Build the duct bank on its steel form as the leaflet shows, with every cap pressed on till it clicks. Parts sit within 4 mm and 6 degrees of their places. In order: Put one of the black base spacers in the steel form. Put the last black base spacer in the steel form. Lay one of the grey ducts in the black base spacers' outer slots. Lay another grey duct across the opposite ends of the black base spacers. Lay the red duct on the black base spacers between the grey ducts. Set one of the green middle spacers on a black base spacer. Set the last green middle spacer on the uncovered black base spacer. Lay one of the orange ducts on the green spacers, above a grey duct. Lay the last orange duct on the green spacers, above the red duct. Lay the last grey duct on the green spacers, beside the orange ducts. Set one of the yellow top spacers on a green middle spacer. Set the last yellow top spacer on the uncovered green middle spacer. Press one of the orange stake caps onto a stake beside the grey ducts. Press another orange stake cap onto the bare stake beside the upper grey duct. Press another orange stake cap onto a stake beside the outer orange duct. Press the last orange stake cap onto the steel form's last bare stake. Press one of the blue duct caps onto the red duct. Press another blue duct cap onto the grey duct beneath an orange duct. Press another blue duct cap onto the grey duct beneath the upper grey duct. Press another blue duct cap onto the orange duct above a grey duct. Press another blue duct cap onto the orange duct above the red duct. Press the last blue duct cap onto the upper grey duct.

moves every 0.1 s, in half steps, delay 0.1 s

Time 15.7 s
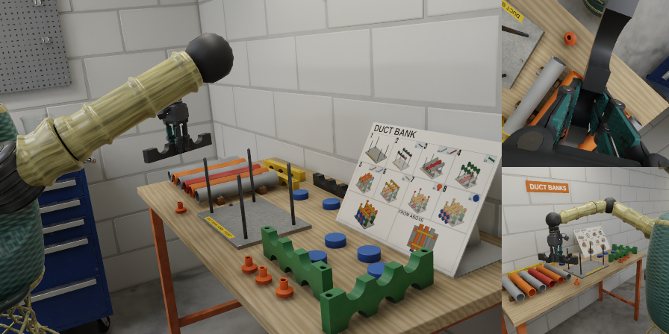C515 R433583643500600500435500576024e475510530

R592462430500570500500
R591468431500570500500
R591472431497570499500
R592476430497570499500
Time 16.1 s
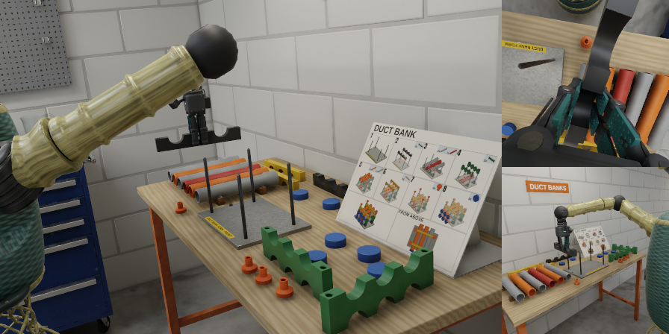C515 R453576627500600500483500599024e478507510

R592478430499568498500
R594482428500568500500
R594486428498570501500e505514422
R592490430497570499500e505518428
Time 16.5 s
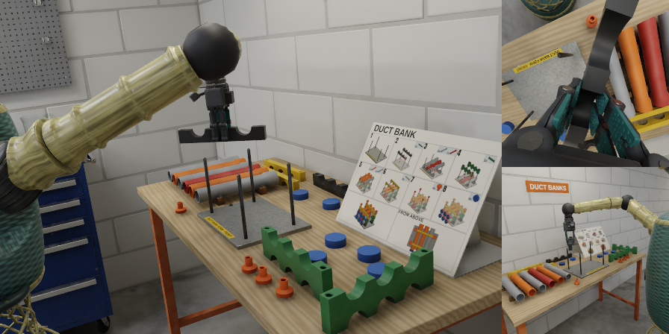C515 R474572611499600500535500594024e479508491

R593496432499568498500e502516432
R589506432499566498500
R584514436499562498500
R567520450499552498500
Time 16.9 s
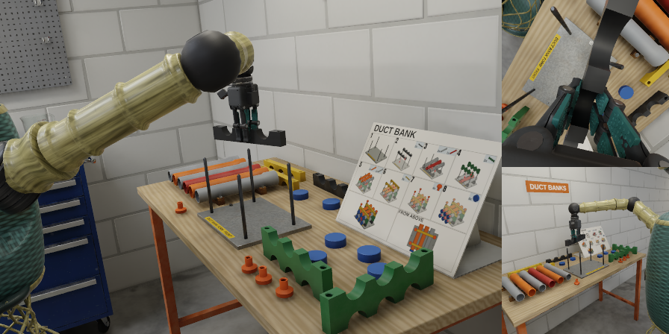C515 R491573598500600500573500569024e480511480

R550524462497542499500
R532520476497528499500
R518512485500516500500
hold
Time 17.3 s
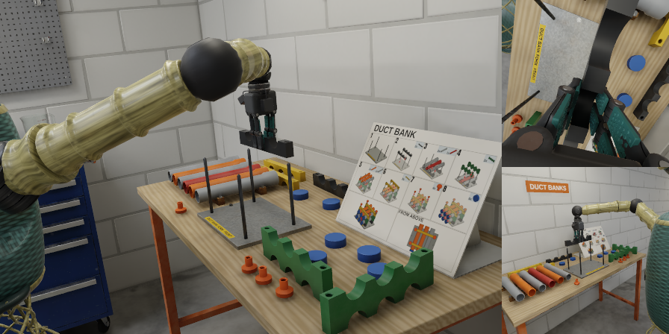C515 R502578590500600499589501545024e480515472

R501500497
R499498503499500498500
R497498503
hold
